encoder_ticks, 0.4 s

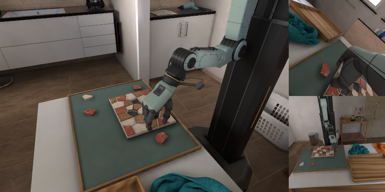R joints -17 -11 114 -2 -65 2, 483 136 70, 1 0 -100, 97 26 1, 33, tips 19 20 148, 20 92 150, 8 53 89, -13 48 80. Torso joints 693. Base. Camera 712 590 554, -30 -77 -57, -93 37 -1
1856,1924,3341,2029,1303,2072,33,19,20,148,20,92,150,8,53,89,-13,48,80,693,0,0,2048

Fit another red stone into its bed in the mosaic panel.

1765,1930,3306,1917,1318,2255,34,19,20,148,20,92,150,8,53,89,-13,48,80,693,0,0,2048
